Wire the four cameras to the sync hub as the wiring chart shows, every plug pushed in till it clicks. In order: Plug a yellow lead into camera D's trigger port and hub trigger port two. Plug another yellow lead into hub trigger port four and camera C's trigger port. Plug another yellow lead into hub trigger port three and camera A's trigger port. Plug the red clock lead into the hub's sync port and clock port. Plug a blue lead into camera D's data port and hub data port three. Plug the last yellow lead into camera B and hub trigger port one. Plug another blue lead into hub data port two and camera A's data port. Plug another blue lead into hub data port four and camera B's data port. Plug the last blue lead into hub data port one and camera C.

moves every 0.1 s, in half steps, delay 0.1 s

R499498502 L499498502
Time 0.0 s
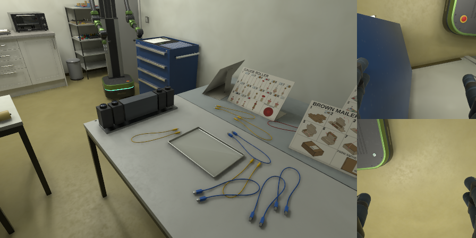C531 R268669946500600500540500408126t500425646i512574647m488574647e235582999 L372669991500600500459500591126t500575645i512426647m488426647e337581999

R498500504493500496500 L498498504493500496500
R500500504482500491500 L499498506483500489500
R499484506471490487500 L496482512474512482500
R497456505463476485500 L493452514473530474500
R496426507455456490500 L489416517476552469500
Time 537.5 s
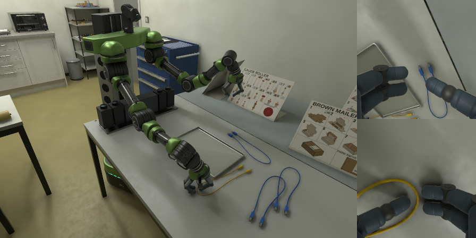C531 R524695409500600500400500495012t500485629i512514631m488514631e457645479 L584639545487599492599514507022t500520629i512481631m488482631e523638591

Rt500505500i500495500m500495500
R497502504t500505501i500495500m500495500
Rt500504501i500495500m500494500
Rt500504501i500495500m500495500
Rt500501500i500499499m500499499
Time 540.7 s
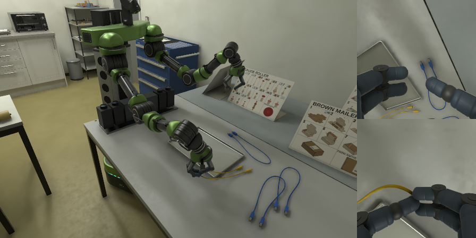C531 R525672412499600500400499495000t500495627i512504630m488504630e458633480 L584626545487599492599514507022t500520629i512481631m488482631e524625591

R499444503e504444498 L499446503e502446499
R497450504e502446499 L499452503e500450500
R497446504e502444499 L499448503e500446500
R497444504e502442499 L497446504e502446499
R499446503e504442498 L497446504e502446499
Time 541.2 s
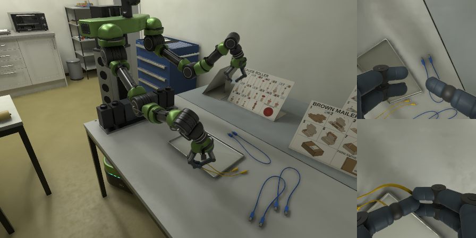C531 R525660412499600500400499495000t500495627i512504630m488504630e458622480 L584614545487599492599514507022t500520629i512481631m488482631e524613591

R499450503e504444498 L497450504e500448500
R500448504e504444498 L499450503e502448499
R500446504e502444499 L499450503e502446499
R500446504e502444499 L500450504e503446501
R497446504e502442499 L500446504e502446499
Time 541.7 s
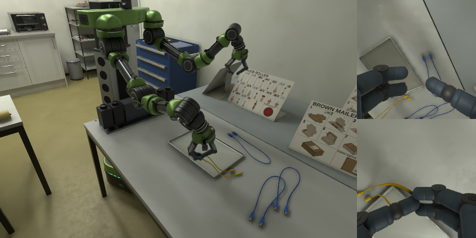C531 R525648412499600500400499495000t500495627i512504630m488504630e458611480 L584603545487599492599514507022t500520629i512481631m488482631e524602591

R497446504e501442497 L500446504e502446499
R497448504e501442497 L499448503e502446499
R499446503e504442498 L497448504e502446499
R499446503e504442498 L497448504e502446499
R499446503e504444498 L497448504e502446499
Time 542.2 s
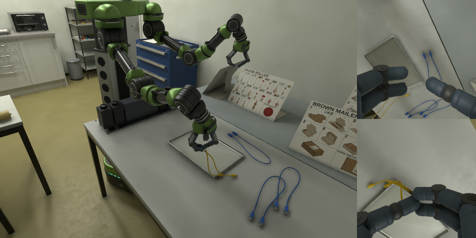C531 R525637412499600500400499495000t500495627i512504630m488504630e458600480 L584592545487599492599514507022t500520629i512481631m488482631e524591591

R497448504e502444499 L499450503e502448499
R497446504e502444499 L499448503e502446499
R497448504e502444499 L499450503e502446499
R500446504e504442498 L497448504e502446499
R500446504e504442498 L497448504e502446499
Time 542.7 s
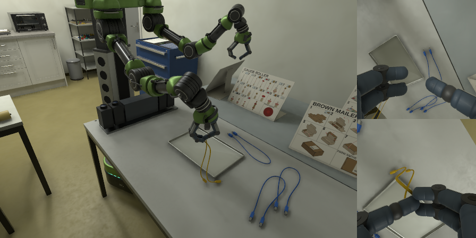C531 R525627412499600500400499495000t500495627i512504630m488504630e458589480 L584582545487599492599514507022t500520629i512481631m488482631e524580591

R500446504e504442498 L498448505e502446499
R497448504e504442498 L500448504e502446499
R497448504e502442499 L500450504e502446499
R497446504e503442496 L499446503e502444499
R497448504e504444498 L497450504e502446499
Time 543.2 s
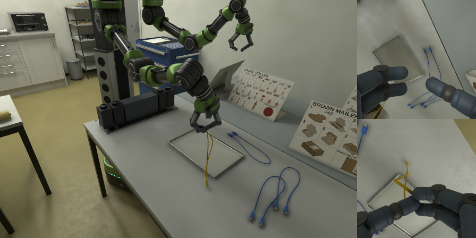C531 R525615412499600500400499495000t500495627i512504630m488504630e458577480 L584570545487599492599514507022t500520629i512481631m488482631e524569591

R497448504e504444498 L497448504e502446499
R497446504e504442498 L497448504e502446499
R500444504e504440498 L497446504e502444499
R500448504e504440498 L497450504e500446500
R500454504e502442499 L500456504e501450502
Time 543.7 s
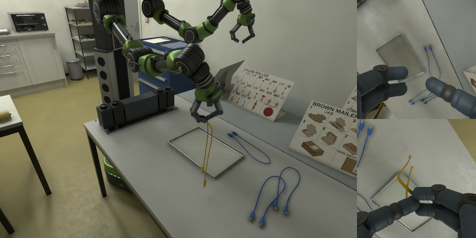C531 R525603412499600500400499495000t500495627i512504630m488504630e458566480 L584558545487599492599514507022t500520629i512481631m488482631e524557591

R497464504e502450499 L500466504e499458503
R497472504e502462499 L500474504e501468502
R497482504e504476498 L497484504
L497490504
hold
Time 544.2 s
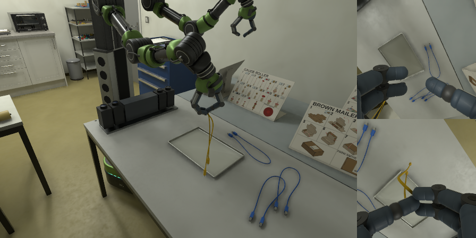C531 R525596412499600500400499495000t500495627i512504630m488504630e458558480 L584551545487599492599514507022t500520629i512481631m488482631e523550591

hold
hold
R498494505
hold
hold
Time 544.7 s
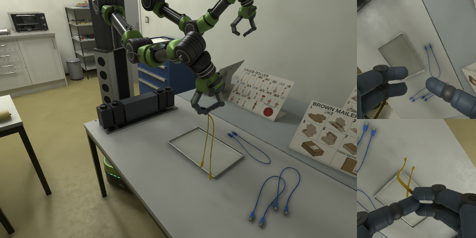C531 R525596412499600500400499495000t500495627i512504630m488504630e458558480 L584551545487599492599514507022t500520629i512481631m488482631e523550591

hold
hold
hold
hold
hold
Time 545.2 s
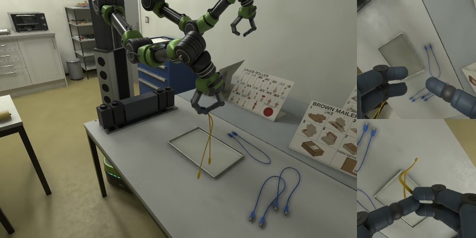C531 R525596412499600500400499495000t500495627i512504630m488504630e458558480 L584551545487599492599514507022t500520629i512481631m488482631e523550591

hold
hold
hold
hold
hold
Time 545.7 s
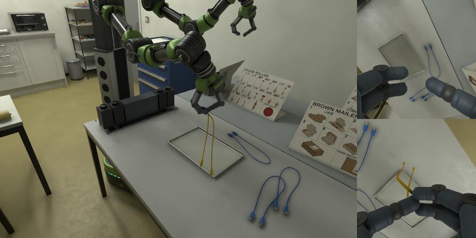C531 R525596412499600500400499495000t500495627i512504630m488504630e458558480 L584551545487599492599514507022t500520629i512481631m488482631e523550591

hold
hold
hold
hold
hold
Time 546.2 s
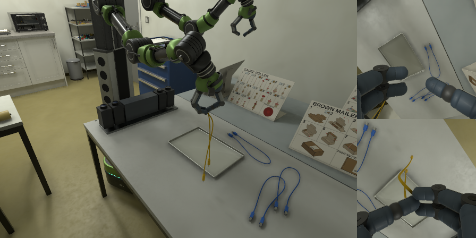C531 R525596412499600500400499495000t500495627i512504630m488504630e458558480 L584551545487599492599514507022t500520629i512481631m488482631e523550591

R495496507496500497500 L496502506492494497500
R492494511491500495500 L492510511483488493500
R491496518485498496500 L485524516469478491500
R492498526479494497500 L478536519456468492500
R495504536475490499500 L470554526443454496500
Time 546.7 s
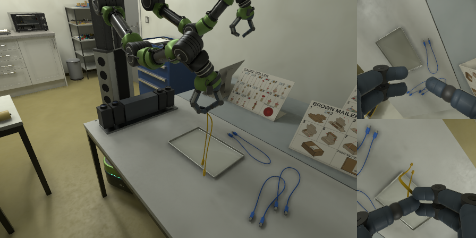C531 R524596413501600496400501495000t500495627i512504630m488504630e456563483 L583553546491598483599511513022t500520629i512481631m488482631e522556594

R496508542474488501500 L464570531435444503500
R500510547475486503500 L461580534433436512500
R502512550477486507500 L458584533433434521500
R500514555475484508500 L460586533435432531500
R500512564472482507500 L459588531438430537500
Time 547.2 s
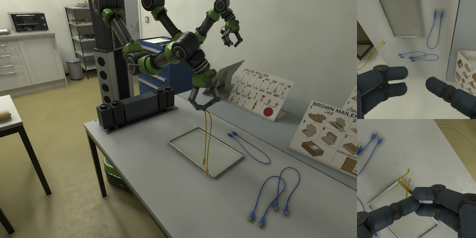C531 R524598421501597477401498486000t500495627i512504629m488504630e454576493 L576567550505579439585528544022t500520629i512481631m488482631e511583610

R490506580468480507500 L459588531440430542500
R482500595463480507500i500494497 L459588531445430547500
R471496610460478508500 L459588531448430549500
R466494618459476511500 L458586529453430554500
R467496620460474515500 L458586529456430557500
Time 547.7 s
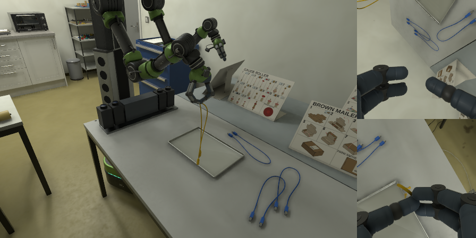C531 R521599438502588453404488473000t500495627i512504629m488504630e449592510 L568587556525551417540572556022t500520629i512481631m488482631e490601627

R470498617464472517500 L459586526459428558500
R471500616466472521500 L459586526464428559500
R471502614467472523500 L459588524467428560500
R471502614469470524500 L459586524472428562500
R471502614470470526500 L459584524475428563500
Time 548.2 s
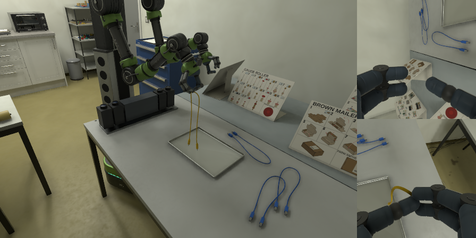C531 R515598463504572431415466460000t500495627i512503629m488504630e438604531 L559606562550542424476591535022t500520629i512481631m488482631e472608638

R471502614470468526500 L461580525478426564500
R470502612470468526500 L460580524480426565500
R471502610470466526500 L462580523485426565500
R471502610471464527500 L462580523489426565500
R472502607471462527500 L465578524493426568500
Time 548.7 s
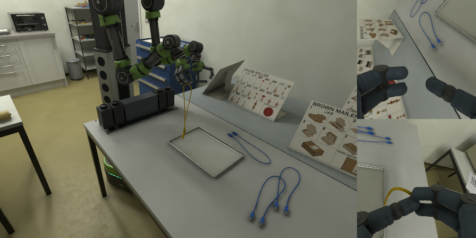C531 R509599488511555417435441452000t500495627i512503629m488504630e424609545 L551624567562559449428568492022t500520629i512481631m488482631e463610644

R471502605471462527500 L466576521497426568500
R470502603471460527500 L468574520500426569500
R469502602469460528500 L469574519504428567500
R471502596468460526500 L471570518505430566500
R471502592469460524500 L473564518508434563500
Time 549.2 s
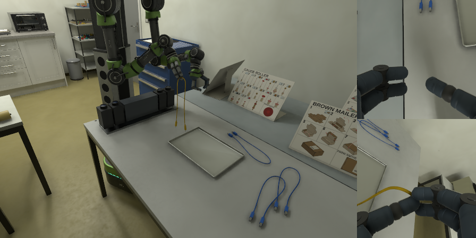C531 R503599511527539412465419453000t500495627i512503629m488504630e409610549 L544642572544587479421527445022t500520629i512481631m488481631e464610643

R472500585470462521500 L477554516510442557500
R473500577472464520500 L482546513511450550500
R475500568473466518500 L486536511509460542500
R477500562477468516500 L489526510507470532500
R478498555477472513500 L494514505505482520500
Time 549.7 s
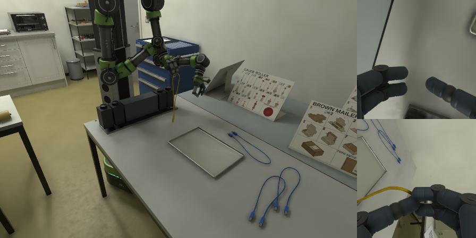C531 R498599529547525416491406467000t500495627i512503629m488504630e398610545 L538655576509600498445503416022t500520629i512481631m488481631e471609639

R480498550481476511500 L495506503
R482498542482478509500
R485500538484480508500
R487500533486482507500
R488500530487486506500
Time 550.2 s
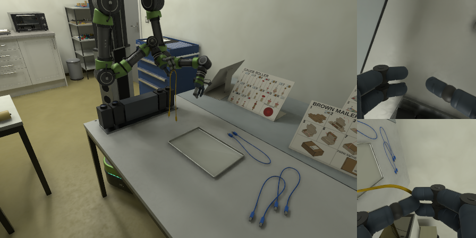C531 R494599540561517423504402481000t500495627i512503629m488504630e394609540 L537657577500600500452500412022t500520629i512481631m488482631e473608638

R491500522489488505500
R493500519493492503500
R494500512495494503500
hold
hold
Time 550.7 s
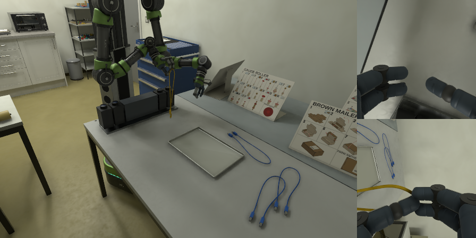C531 R493599545567514427510401489000t500495627i512503629m488504630e393608538 L537657577500600500452500412022t500520629i512481631m488481631e473608638

hold
hold
hold
hold
R498500501 L499500498
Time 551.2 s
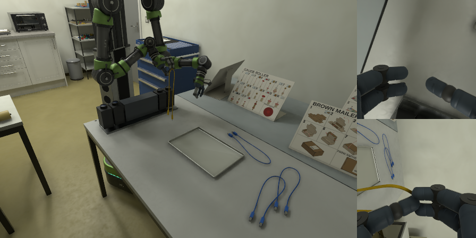C531 R492599545567514427510401490000t500495627i512503629m488504630e393608537 L537657577500600500452500412022t500520629i512481631m488481631e473608638

hold
hold
hold
L498498501
B497502496
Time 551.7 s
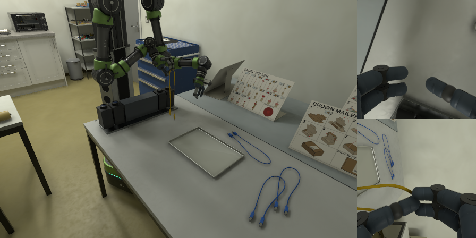C531 R493599545567514427510401490000t500495627i512503629m488504630e393608537 L537657576500600500452500412022t500520629i512481631m488482631e473608638

B489509483
B478518465
R493496508499500498500 B469526450
B465530443
B465530445
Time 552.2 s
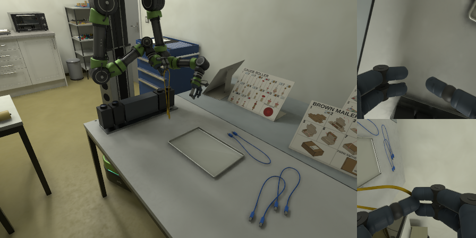C531 R482599547560514422509401489000t500495627i512503629m488504630e382608549 L530658574500600501444500417022t500520629i512481631m488482631e471608642

B471524455
B482515471
hold
hold
hold
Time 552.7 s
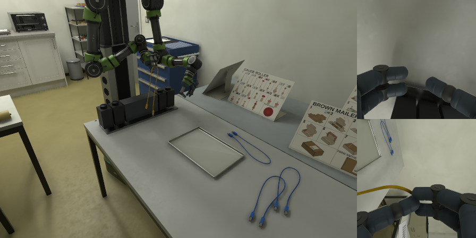C531 R467598556549513414507401489000t500495627i512503629m488504630e368608569 L518657576500600500433500425022t500520629i512481631m488481631e469608649

hold
hold
hold
hold
hold
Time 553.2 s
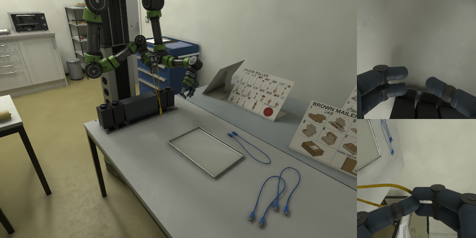C531 R467599554549514414507401488000t500495627i512503629m488504630e369608568 L518657574500600500434500425022t500520629i512481631m488481631e469608649

hold
hold
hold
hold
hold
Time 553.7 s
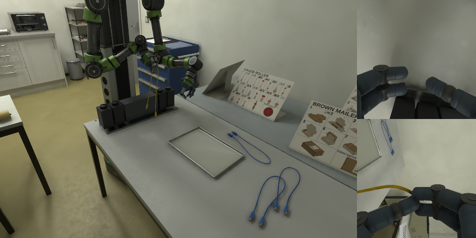C531 R468599554549514414507401488000t500495627i512503629m488504630e369608569 L518657574500600500434500425022t500520629i512481631m488481631e469608649

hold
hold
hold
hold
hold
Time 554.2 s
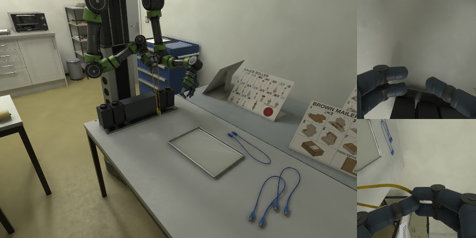C531 R468599554549514414507401488000t500495627i512503629m488504630e369608569 L518657574500600500434500425022t500520629i512481631m488481631e469608649

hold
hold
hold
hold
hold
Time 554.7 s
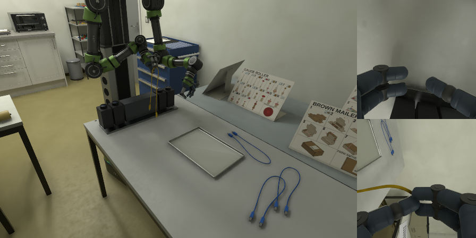C531 R468599554549514414507401488000t500495627i512503629m488504630e369608569 L518657574500600500434500425022t500520629i512481631m488482631e469608649

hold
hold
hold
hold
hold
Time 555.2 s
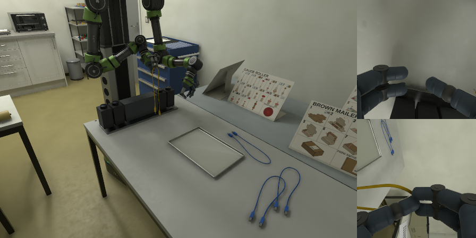C531 R468599554549514414507401488000t500495627i512503629m488504630e369608569 L518657574500600500434500425022t500520629i512481631m488482631e469608649

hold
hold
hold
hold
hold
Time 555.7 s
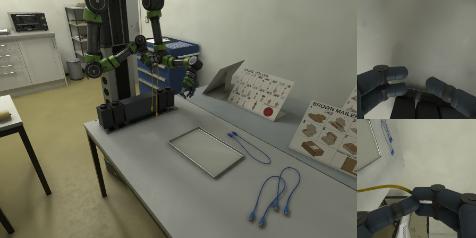C531 R468599554549514414507401488000t500495627i512503629m488504630e369608569 L518657574500600500434500425022t500520629i512481631m488482631e469608649

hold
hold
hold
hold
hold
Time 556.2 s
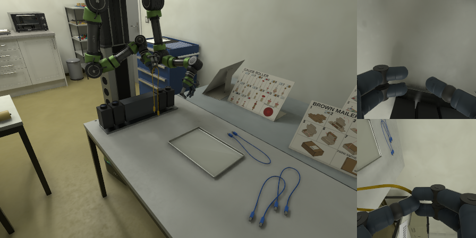C531 R468599554549514414507401488000t500495627i512503629m488504630e369608569 L518657574500600500434500425022t500520629i512481631m488482631e469608649

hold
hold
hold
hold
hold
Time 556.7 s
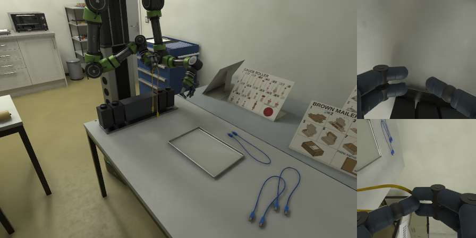C531 R468599554549514414507401488000t500495627i512503629m488504630e369608569 L518657574500600500434500425022t500520629i512481631m488482631e469608649

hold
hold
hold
R497518500508496507500
R499540498518492513500 L500500500
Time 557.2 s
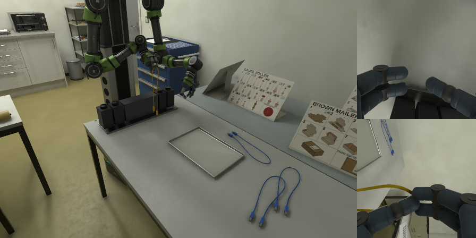C531 R468599554549514414507401488000t500495627i512503629m488504630e369608569 L518657574500600500434500425022t500520629i512481631m488481631e469608649

R499568493533486522500
R504586486542484527500
R519590467544488526500
R539584446540492524500
R556574429531496519500 L500500500
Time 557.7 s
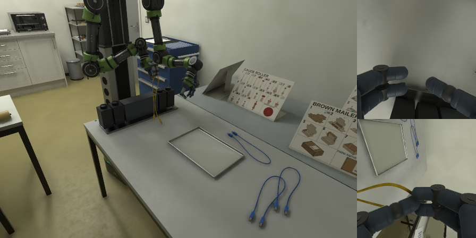C531 R469614552552541425524409467000t500495627i512503629m488504630e366608572 L518657574500600500434500425022t500520629i512481631m488481631e469608649

R564568423524498517500
R566566422520500515500
R564568420518500513500
R562572424520500515500i500494497 L494500499
R561576428522500515500 L490502498
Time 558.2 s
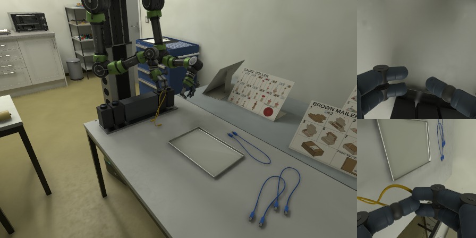C531 R483631535546561436536421451000t500495627i512503629m488504630e382610577 L519658574500600500434500425022t500520629i512481631m488481631e470608649

R560578431527500517500 L487506493
R559582432529500517500 L483510488500502500500
R556584432531500519500 L478514485500504500500
R550588432530500522500 L472516481
R544590434525500521500 L461522477498504501500
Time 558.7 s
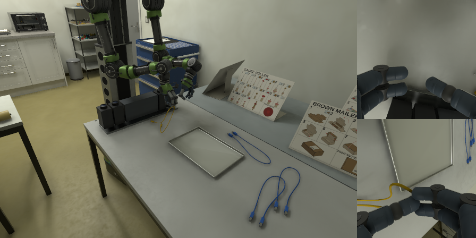C531 R496650520537578450545437436000t500495627i512503629m488504630e404608569 L516659572500600500433500426022t500520629i512481631m488481631e469608648

R542592438521500519500 L452528472498506501500
R543594442514500512500 L441534468500508500500
R545592444509500505500 L434538466500508500500
R541586449505500503500 L435538470500508500500
R536576456 L440534476
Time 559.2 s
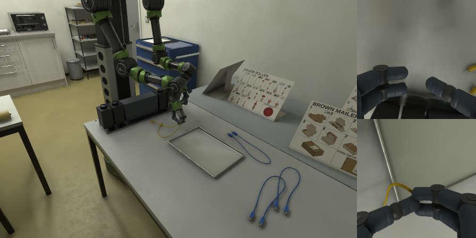C531 R506671505527589462552454428000t500495627i512503629m488504630e426599555 L505666565500600500429500429022t500520629i512481631m488481631e467608648

R528558467 L452526482499506498500
R518542478 L462520487
R507522489 L477512493
R500508497 L489504499498502501500
hold
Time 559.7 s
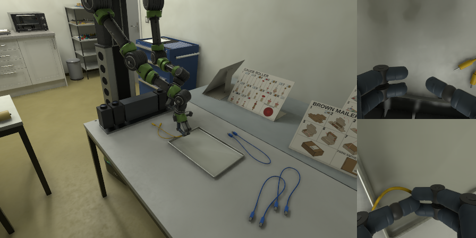C531 R513683498526589463552455428000t500495627i512503629m488504630e441586545 L496672561501600500427501432022t500520629i512481631m488482631e464609648

hold
hold
hold
R498498501499500498500
Rt500506497i500496498m500495497
Rt500497499i500504499m500503499
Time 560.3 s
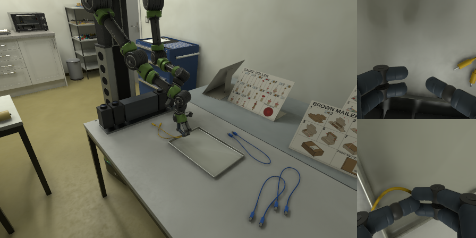C531 R513684498526589463552455428000t500495627i512503629m488504630e441586545 L495672561500600500426500432022t500520629i512481631m488481631e464609648

Rt500488502i500511501m500511501
Rt500486502i500514501m500511500
Rt500488502i500513501m500513501
Ri500508501
hold
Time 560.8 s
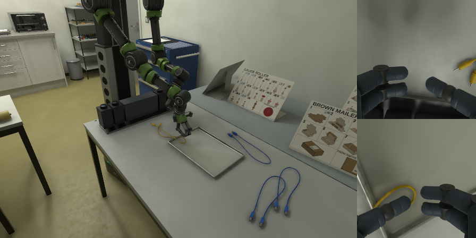C531 R513684498527589463552454428015t500483629i512515630m488514630e441586545 L495672561500600500426500432022t500520629i512481631m488481631e464609648

hold
hold
hold
R495492504501504502500
R492482509504510502500
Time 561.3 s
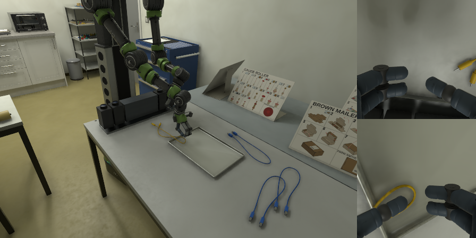C531 R513684498526589463552454428022t500480629i512519631m488519630e441586545 L495672561500600500426500432022t500520629i512481631m488482631e464609648

R483464517507524502500
R470444524511540504500
R444432529515558506500
R415428532521572507500
R385436533525584506500
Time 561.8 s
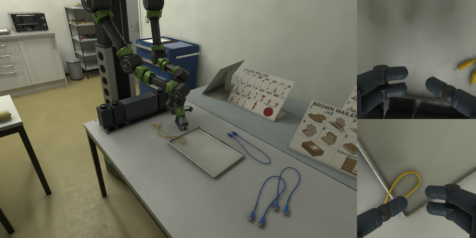C531 R506674502514592464531462413022t500480629i512519631m488519630e434593549 L495672561500600500426500432022t500520629i512481631m488482631e464609648

R365448534528592503500
R355462537530594499500
R352476542529596495500
R358490550527592492500
R369504557525588490500
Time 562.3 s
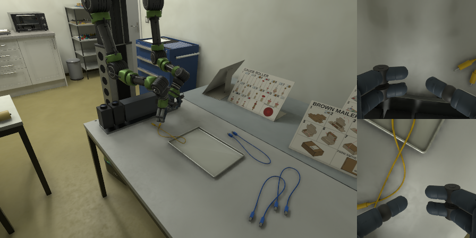C531 R480665509496598480473480406022t500480629i512519631m488519630e410605558 L495672561500600500426500432022t500520629i512481631m488482631e464609648

R388514559520578489500
R408522558517568489500
R429522552512554490500
R446520541508542491500
R464512529505528493500
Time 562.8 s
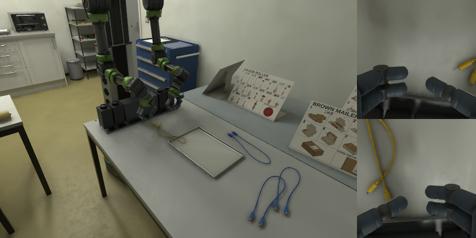C531 R455669523499600499423498436022t500480629i512519631m488519630e387610576 L495672561500600500426500432022t500520629i512481631m488482631e464608647

R481506515
hold
R498500501
hold
hold
